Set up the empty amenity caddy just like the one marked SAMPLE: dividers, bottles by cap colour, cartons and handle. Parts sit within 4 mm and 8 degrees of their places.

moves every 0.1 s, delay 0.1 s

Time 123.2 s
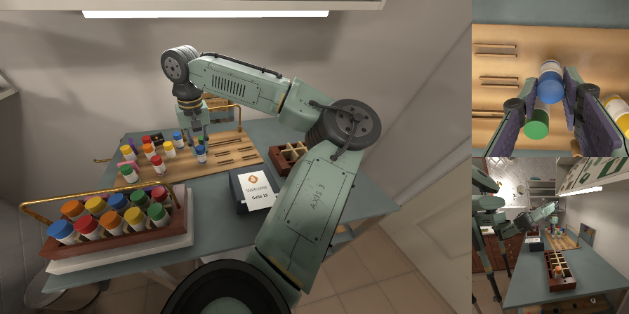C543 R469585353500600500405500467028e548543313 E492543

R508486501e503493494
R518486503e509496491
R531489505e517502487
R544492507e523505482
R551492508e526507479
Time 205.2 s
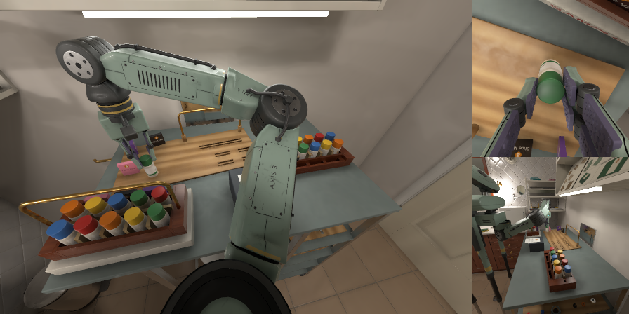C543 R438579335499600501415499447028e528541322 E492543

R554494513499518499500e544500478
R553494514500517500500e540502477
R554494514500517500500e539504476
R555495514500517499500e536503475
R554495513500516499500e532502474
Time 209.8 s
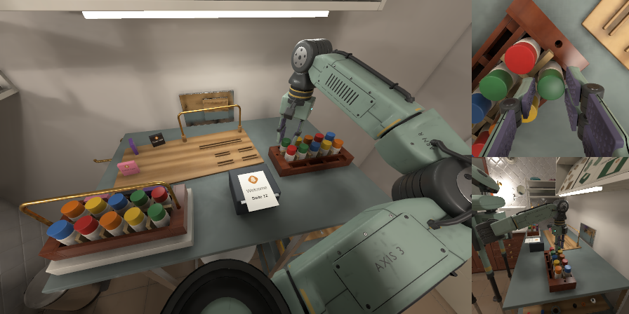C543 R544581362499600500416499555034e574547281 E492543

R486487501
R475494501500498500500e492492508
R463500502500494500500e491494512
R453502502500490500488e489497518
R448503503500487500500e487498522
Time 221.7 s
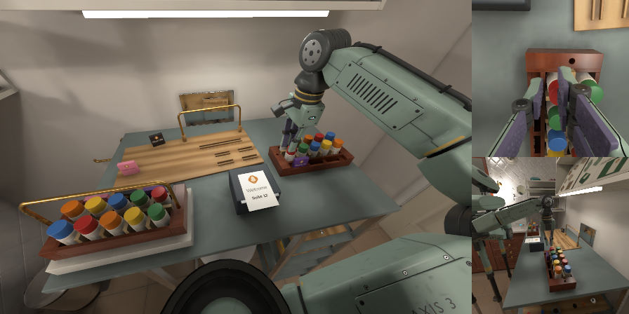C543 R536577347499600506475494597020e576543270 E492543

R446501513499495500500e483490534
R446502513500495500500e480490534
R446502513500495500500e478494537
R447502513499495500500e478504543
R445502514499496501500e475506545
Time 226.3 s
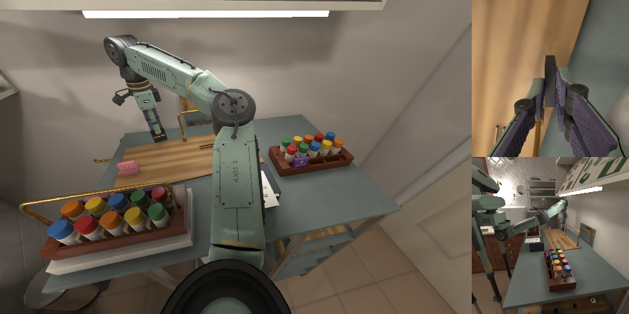C543 R428582377500600501447499585012e502544330 E492543

R549497486501503500500e554495490
R551497485501504501500e555495486
R552496485501504501500e552496483
R553495485500504500500e550497479
R551494485500504500500
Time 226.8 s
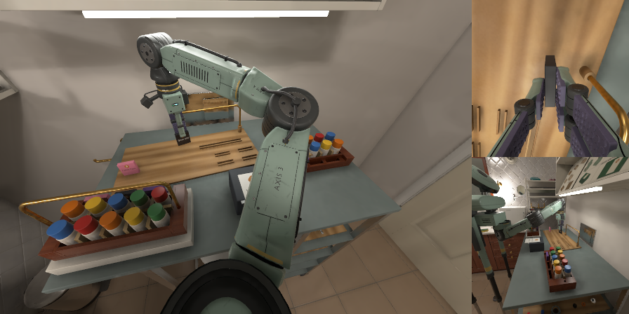C543 R455580369499600504453496588012e531542322 E492543

R552494485501504500500
R551493486501504500500
R550492487500503500500e537499472
R551492486500503500500
R553491486500504500500
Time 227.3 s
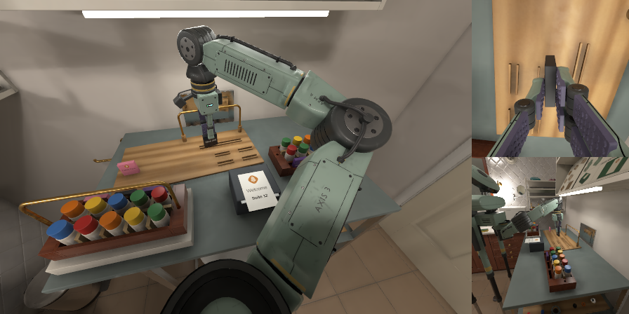C543 R483576361498600506459494591012e554542306 E492543

R551490487500504500500
R552490488501503500500e530504466
R551490487501503500500e527504466
R552490487501504500500e525506466
R552491488501504500500e522508468
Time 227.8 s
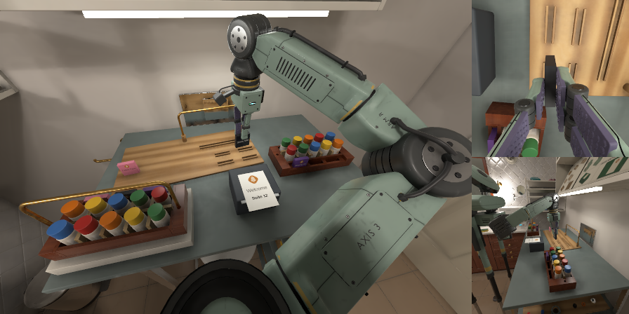C543 R511571354498600509466491593012e570545289 E492543

R552492488501504500500e519505466
R552492488501504500500e515494459
R552493488501504500500e512493460
R551495488501504501500e512503467
R553499490501504501500e509502467
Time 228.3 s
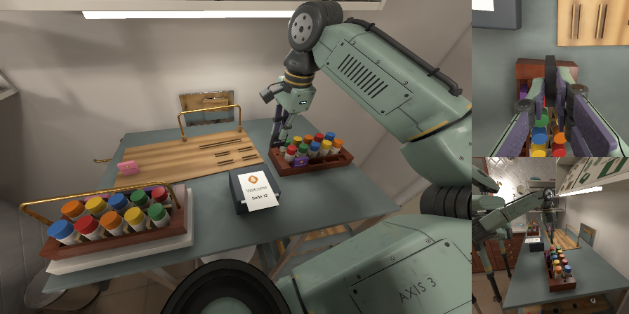C543 R539567347497599512473488595012e578546269 E492543

R553502491501504500500e506498466
R553507493501505500500e506503472
R549513497501504500500e508513482
R543521500501502500500e508517488
R532524501e506515491
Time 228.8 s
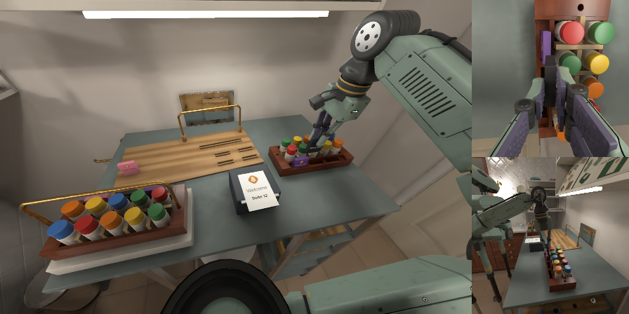C543 R566573345497599514479486597012e582551256 E492543

R518521501e503508493
R507515501e501502495
R501508500e500499497
R500502500500501500500
hold
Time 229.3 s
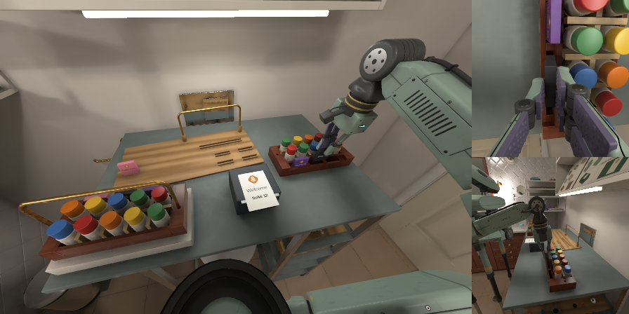C543 R571579345497599514480486597012e583552253 E492543

hold
R499502500
R499505500501500500500
R500508501
R500508502
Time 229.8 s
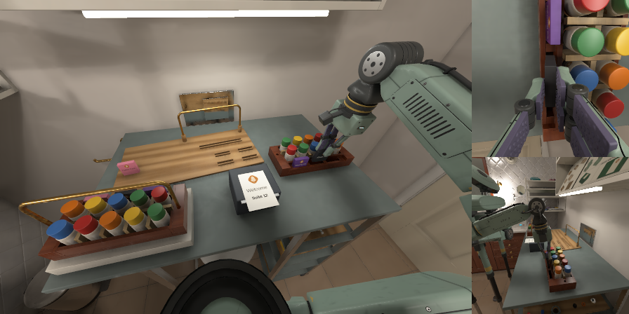C543 R571581345497599515480485597012e584554253 E492543

R499506503
R499505503
R500506502499500499500
R500508501497500499500
R499510501496500499500
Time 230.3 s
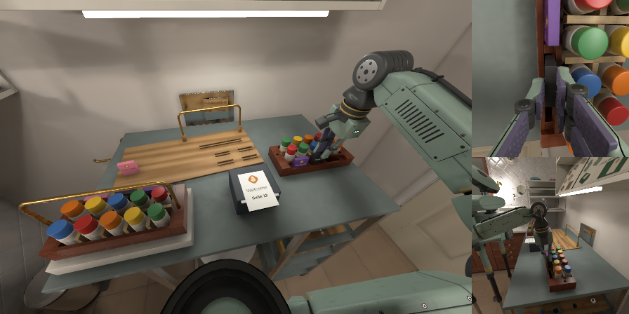C543 R570585346498599512480487597012e584555254 E492543

R500510502497500499500
R500507501498500500500
R500504501498500500500
hold
hold
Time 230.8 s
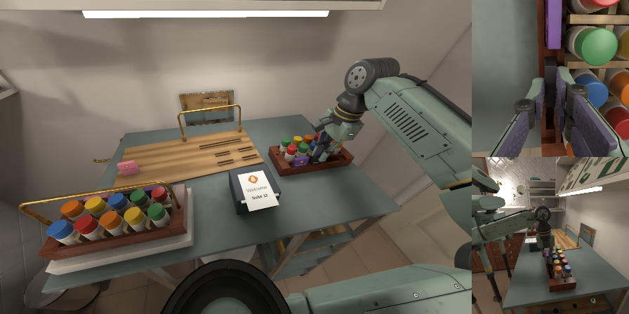C543 R570588347498600508480492598012e584555257 E492543

hold
R500500499500500500504
R500500498
hold
hold
hold
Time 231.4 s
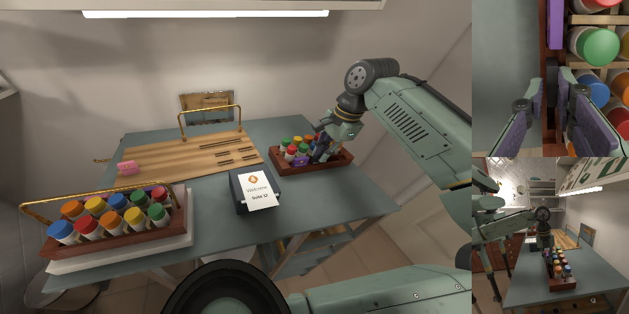C543 R570588346498600508480492598016e584556256 E492543

hold
hold
R500494500
R500488500e497490501
R499481500
R497477500
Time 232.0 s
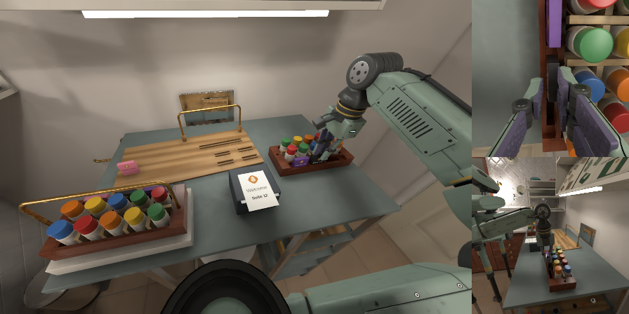C543 R570583346498600508480492598016e583552257 E492543

R488480499
R477488498
R462493497500499500500e496490504
R452496497499499500506e495489506
R447498497499499500500e494489510
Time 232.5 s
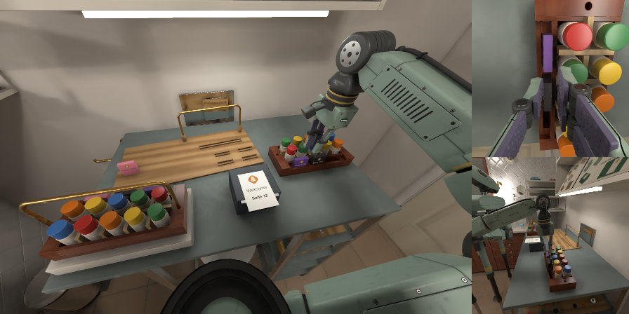C543 R555577345499600508479492597017e580547259 E492543

R446499497499499500500e493489514
R444501497499499500500e492489517
R445502498499499500500e493495523
R445502499499499501500e493502531
R445502499499499501500e490500532
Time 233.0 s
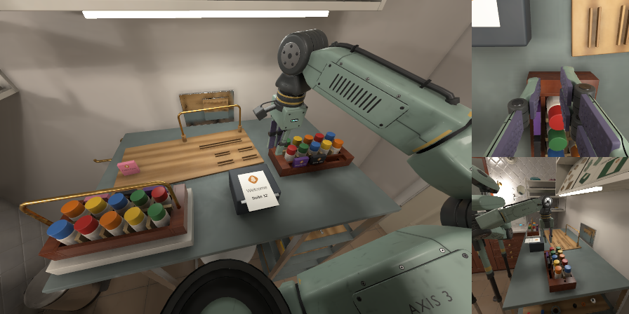C543 R525577344499600506477494597022e576543270 E492543

R445502498e485492530
R445502498499499500500e482487529
R445502499499499500500e479488531
R446503498499499501500e479500538
R445502498499499501500e476501540
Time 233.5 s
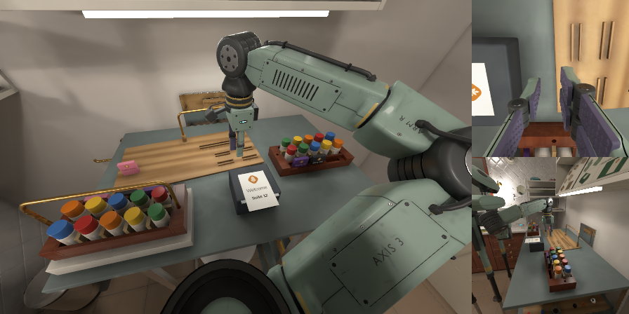C543 R495578343500600504476496597022e566539288 E492543

R445502499e472496537
R446502499500499500500e469501539
R445503498e466502538
R446503498499499501500e463495531
R446502498499499501500e460493528
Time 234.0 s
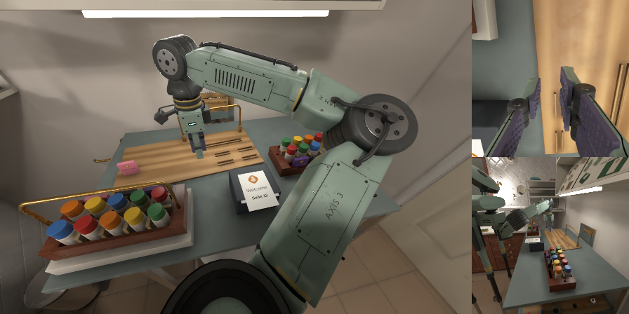C543 R466580342500600503474497597022e548537308 E492543

R445502498499498500500e456504533
R445503499e454507532
R446504499e454501524
R445503498500499501500e452497518
R445502498499499501500e451497514
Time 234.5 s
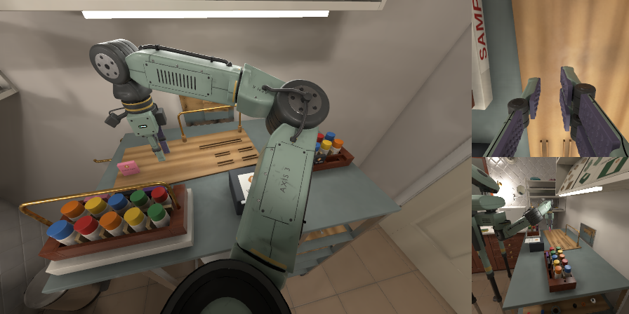C543 R436581341500600501472499596022e522538323 E492543

R447501498499499500500e451498511
R450502498e453499508
R457503499e461501505
R470504500e475502502
R484506500
